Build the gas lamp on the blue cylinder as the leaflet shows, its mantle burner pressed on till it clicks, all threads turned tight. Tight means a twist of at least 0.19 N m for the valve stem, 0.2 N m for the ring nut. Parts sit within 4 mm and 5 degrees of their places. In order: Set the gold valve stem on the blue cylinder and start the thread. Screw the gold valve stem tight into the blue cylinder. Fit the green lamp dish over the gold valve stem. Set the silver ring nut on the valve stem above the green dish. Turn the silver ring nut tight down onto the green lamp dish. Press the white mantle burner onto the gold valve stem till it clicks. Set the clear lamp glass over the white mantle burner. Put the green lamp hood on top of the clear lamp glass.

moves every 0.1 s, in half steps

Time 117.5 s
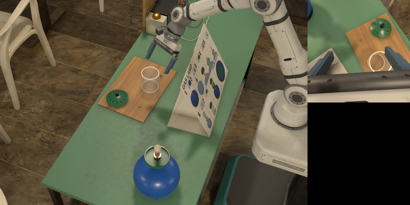C550 R505798553457582461433501575110e598698535

R509560587503502501500
R508562583
R503564570500502500500
R497560555500502500500
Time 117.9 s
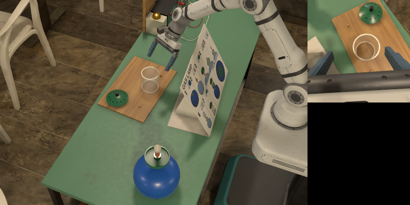C550 R506812570457582462434500575110e593707547

R492550535
R494534517500502500500
R495518507
hold
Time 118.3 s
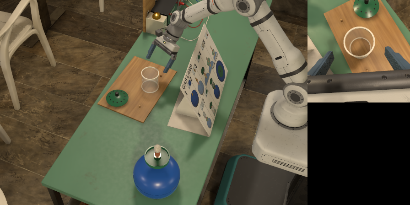C550 R505819574456582462435500576110e589712552

hold
hold
R491516492
R479532484
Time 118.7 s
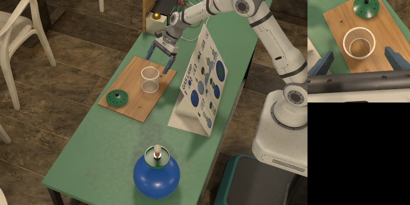C550 R504821572456582462435500576110e588713552

R473542481
R473544481
R476544479
R477542481
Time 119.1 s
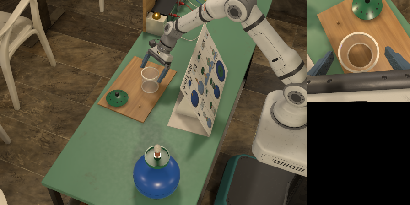C550 R499829569456582462435500576110e582719552

R481536483
R485528486
R492516493
R497504499
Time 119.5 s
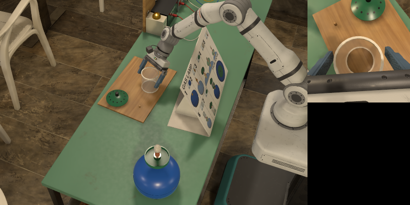C550 R495836566456582462435500576110e578723552

hold
R502500499502500499466
hold
hold
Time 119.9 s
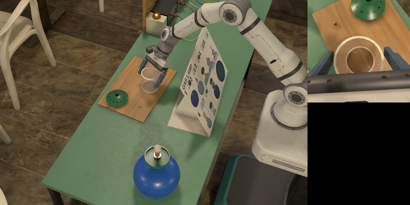C550 R495836566457582463435500576102e578723552

hold
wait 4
R500498500500500500493
hold
hold
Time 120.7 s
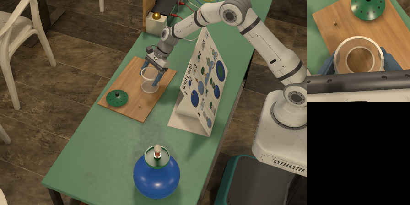C550 R495836566457582463435500576082e578723552

hold
hold
R500486500
R500474500
R502464499
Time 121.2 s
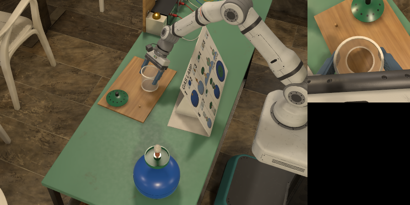C550 R495832566457582463435500576082e579722551

R502458496
R503444485
R501430469
R503422452
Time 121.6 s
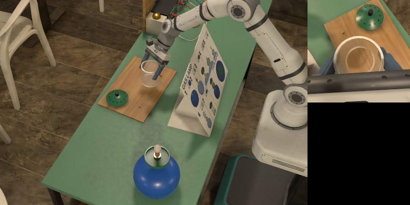C550 R496820561457582463435500576082e583714547

R504420438
R505420428
R506424423
R507430420
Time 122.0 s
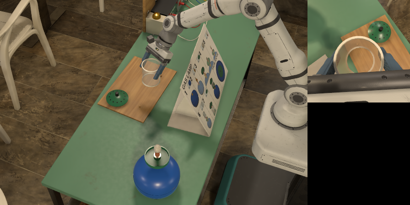C550 R497803546457582463435500576082e591703535

R505434416
R506436414500498500500
R505440412500496500500
R506444411498496501500
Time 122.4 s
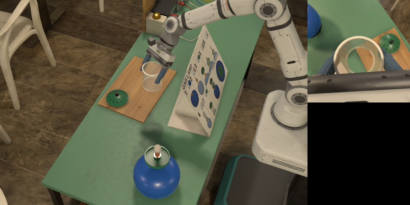C550 R498790527457582463434500575082e598695524

R505446409498496501500
R506448406500494500500
R507452404500494500500
R506456402500494500500
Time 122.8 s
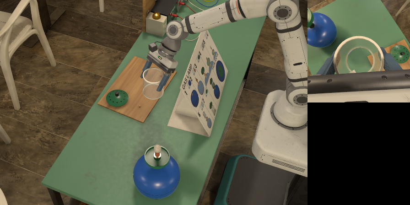C550 R499779506459582461431500573082e605690515

R506458402500494500500
R508460401500494500500
R507464399498494501500
R506468398498494501500
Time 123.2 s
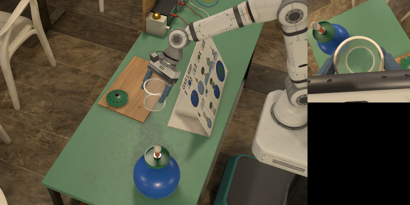C550 R501771484460582459428500570082e610688508

R506472398500492500500
R507476397500492500500
R507480397498492501500
R508488394498494501500
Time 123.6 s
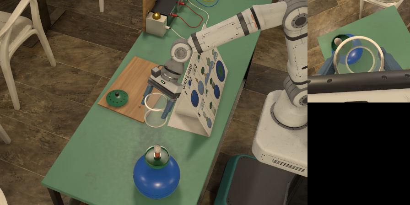C550 R503767462463582457424500566082e612687502

R506494395500494500500
R507502404500492500500
R506508418500490500500
R505508440498492501500
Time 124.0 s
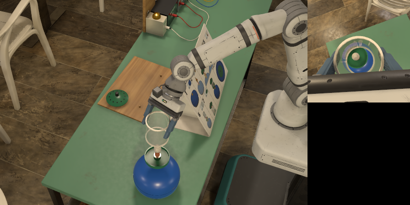C550 R504768442465583456421499561082e609689496

R505510460498494501500
R503504482500496500500
R501500495
hold
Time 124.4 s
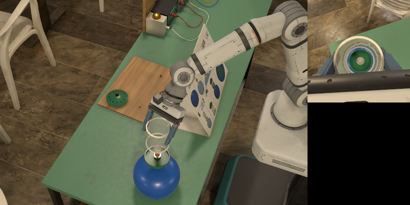C550 R505769438466582455419500559082e608690494

hold
hold
hold
R499500503
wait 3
R503514501
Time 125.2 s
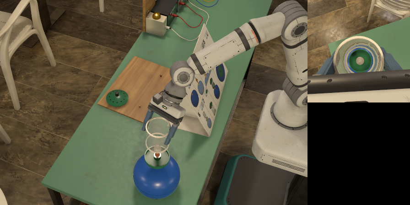C550 R504769438466582455419500559082e607690494

R503530501
R501544502
R501552502
R500554500
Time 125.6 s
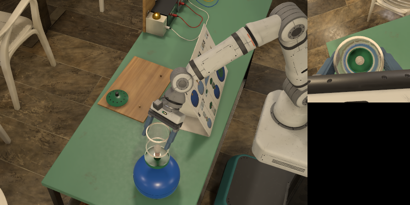C550 R505778439466582455419500559082e605691493

R500550500
R502540499
R503528501
hold
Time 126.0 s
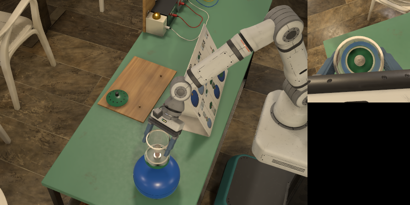C550 R505787439466582455419499559082e601693492

R501502502
hold
hold
R500500500
R499504498
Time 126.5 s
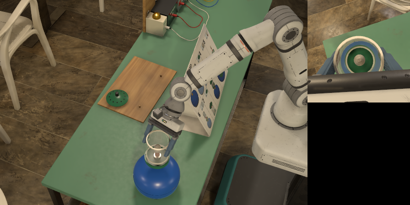C550 R505788439466582455420500559082e601693492

R499506498
R499508498
R500508500
R500508500
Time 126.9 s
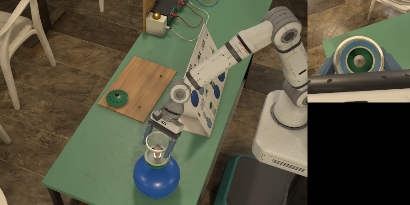C550 R504790438466582455419500559082e600694491

R500510500
R500510500
R503508501
R503508501
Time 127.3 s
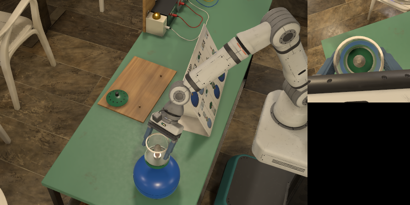C550 R504792438466582455420500559082e599694491

R500508500
R500498500
hold
hold
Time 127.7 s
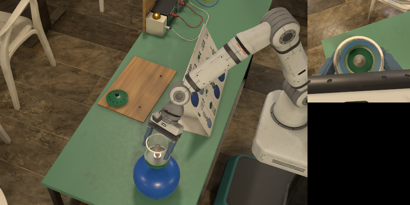C550 R504792438466582455420500559082e599694491

hold
hold
hold
R500500500500500500520
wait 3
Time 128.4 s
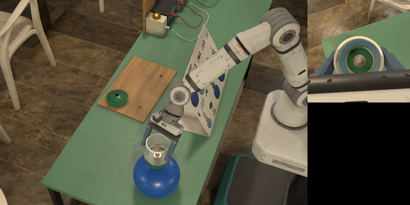C550 R504792438466582455420500559093e599694491

hold
hold
hold
hold
R508482509
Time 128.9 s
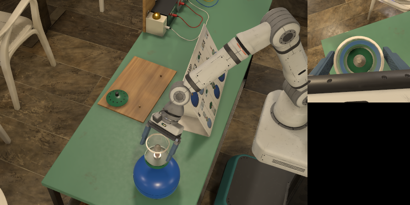C550 R505792438466583455419500559102e599694491

R515462522
R522444531
R525440536
R519450549500504500500
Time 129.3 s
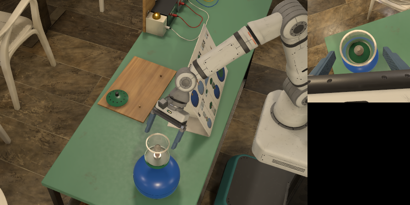C550 R509780446466582455420499560102e607690495

R507466565500510500500
R495488584500516500500
R484508597498518501460
R475522605498518501460
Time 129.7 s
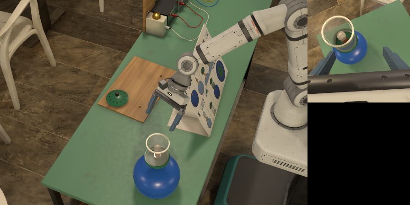C550 R507779464460582458427500568102e612687501

R469530603500520500460
R467534600500520500460
R469538599498520501460
R469542599499518503465
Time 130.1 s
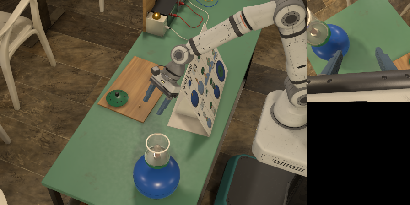C550 R500787486454581463438500578066e607689507

R468544597501518502500
R464544594500518500500
R463546593500516500500
R463548593499516503500
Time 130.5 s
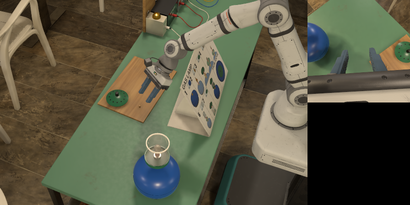C550 R492797507450581469448500585045e598694514

R465548592499516503500
R462548591501516502500
R461550589501514502500
R460554587501512502500
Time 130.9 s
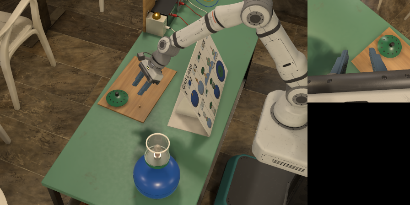C550 R484807526445580474457500590045e588701522

R459554586499512503500
R457556582499512503500
R457558578501512502500
R458556568501510502500
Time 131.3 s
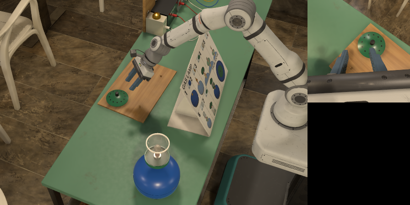C550 R475820544443579479465500594045e577713531

R460552555
R467542535500504500500
R477530520
R488514507
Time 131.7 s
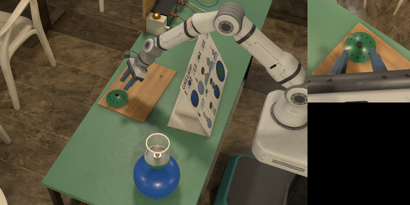C550 R468828551442579480467500595045e570723537

hold
hold
hold
hold
R488514495
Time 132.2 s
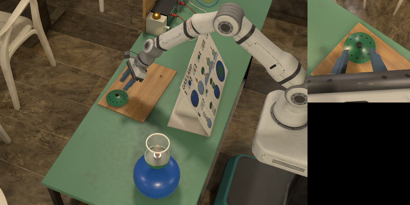C550 R468829551442579480467500595045e570723537

R475530493
R469542490
R469540490
R474534492
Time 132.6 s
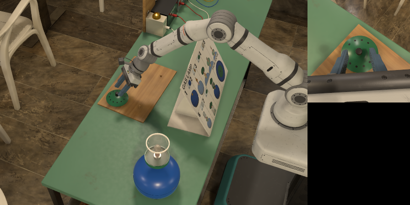C550 R462837548442579480467500595045e565731537

R480526493
R488514495
hold
R500500500
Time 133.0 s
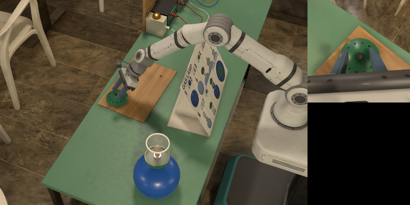C550 R459840548442579480467500595045e562735536

R501500502499500503465
hold
R502500499500500500500
hold
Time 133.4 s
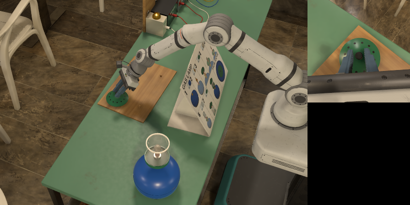C550 R459840548442579480467500595019e562735537

R500498500
hold
hold
R500498500500500500493
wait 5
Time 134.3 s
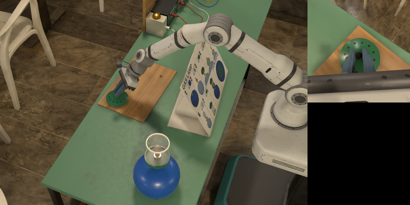C550 R459840548442579480467500595015e562735536

R502486499
R502472499
R502458496
R505446488500498500500
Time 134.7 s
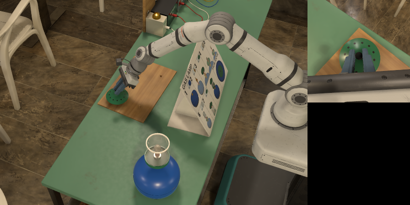C550 R460835547442579480467500595015e564732536

R514432471500496500500
R520420454500492500500
R525418439500490500500
R530420432500490500500
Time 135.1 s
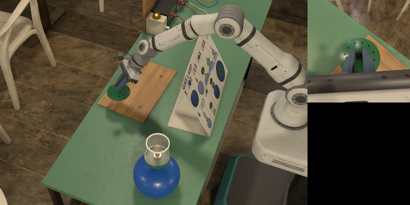C550 R463819538443579477463500593015e571720530

R532424428500488500500
R532426424500486500500
R533430421499486498500
R535432420499486498500
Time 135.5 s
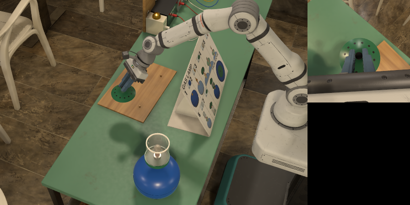C550 R470803522445579472454500589015e580708522

R536432419500484500500
R536434419500484500500
R535436417500484500500
R536438415500484500500
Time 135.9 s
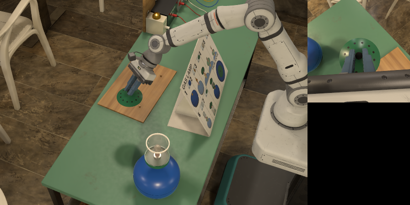C550 R478789505449579466444499583015e590699514

R536440415498482501500
R538444414497482499500
R537446412499482498500
R539448411500480500500
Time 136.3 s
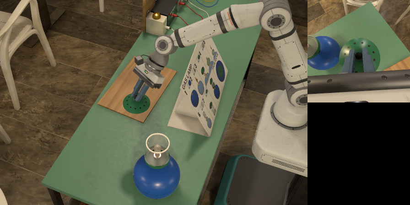C550 R486777486454579460434500575015e599693508

R541452407500480500500
R541458407500480500500
R537472412500480500500
R534484423498484501500
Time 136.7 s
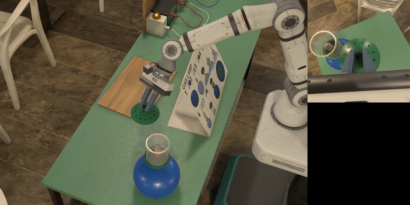C550 R495768466460579454424499565015e606690503

R526496441497488499500
R516502460499492498500
R508502482500496500500
R501500495
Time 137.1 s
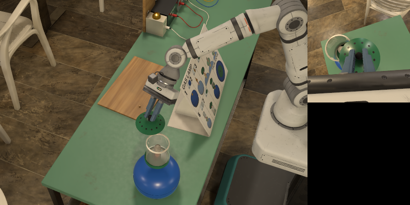C550 R499769457463579451420500560015e607689501

hold
hold
R506500483
R517500465
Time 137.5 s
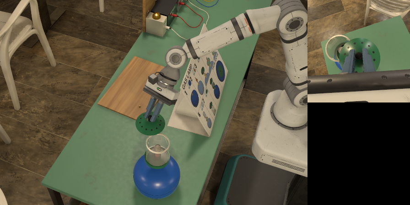C550 R500769455463579450420500560015e607689500

R522500450
R524502445
R522506446
R519508452
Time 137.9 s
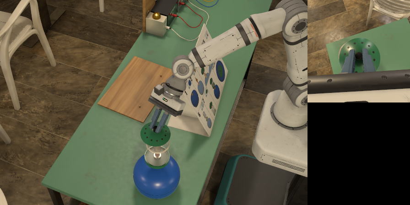C550 R504769444463579451420500560015e610689497

R513512470
R506514487
hold
hold
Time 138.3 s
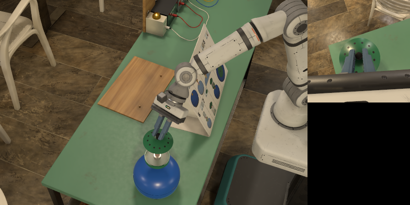C550 R506772440463579451420500560015e609689495

hold
R500502500
R500504500
R500508500
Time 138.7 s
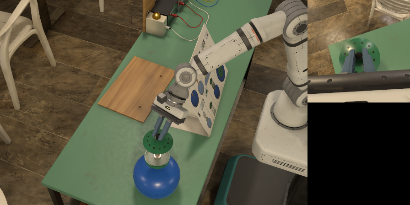C550 R506773440463579451420500560015e609689495

R501508502
R501508502
R500506500
R500508500
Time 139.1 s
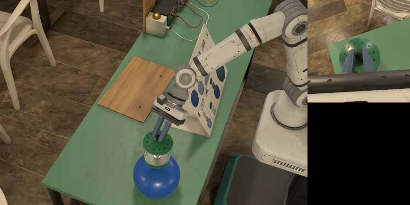C550 R506774440463579451420500560015e608689495

R500508500
R500506500
R500498500
hold
hold
